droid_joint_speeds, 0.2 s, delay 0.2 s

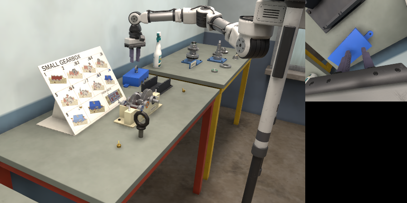R joints 45 101 -103 67 106 -84 41, 861 -134 144, -2 1 -100, 37 93 1, 30. Torso joints 588. Base. Camera 73 1219 569, 40 -82 -40, -89 -46 5

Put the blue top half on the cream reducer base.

[-0.02, -0.04, -0.03, -0.25, -0.02, 0.00, 1.48, 0.73, 0.000, 0.000, 0.000, 0.00]
